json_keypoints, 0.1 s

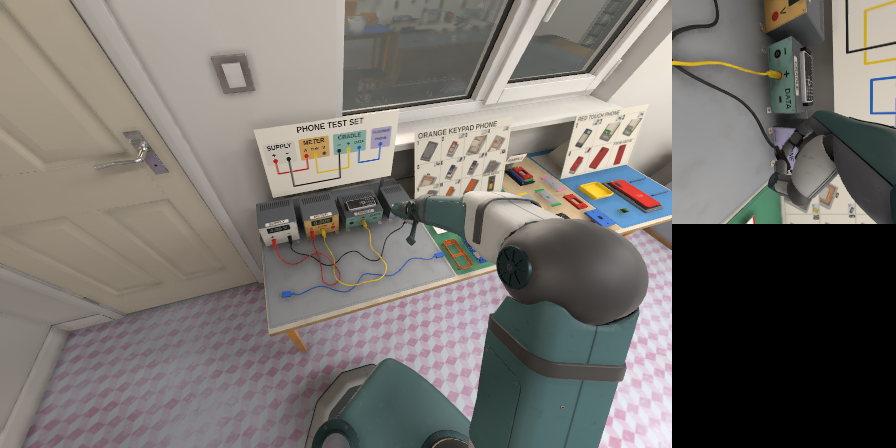R 524 409 76, 52 -19 -83, 8 98 -17, 2, tips 18 33 106, 19 55 108, 7 44 64. Base. Head 46 52. Camera -8 227 696, 43 44 -79, 72 -70 0
{"arm": {"points": [461.0, 431.4, 175.4, 522.9, 397.8, 77.6, 524.8, 419.4, 73.8], "thumb": [17.7, 32.6, 106.4], "index": [18.7, 55.4, 108.0], "middle": [6.7, 43.9, 64.1]}, "base": [0.0, 0.0, 0.000], "head": [0.802, 0.909]}

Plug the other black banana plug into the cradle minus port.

{"arm": {"points": [415.4, 446.6, 167.6, 487.8, 415.9, 76.4, 485.3, 434.7, 70.2], "thumb": [17.7, 37.2, 104.1], "index": [20.7, 46.5, 103.0], "middle": [6.7, 44.9, 62.8]}}
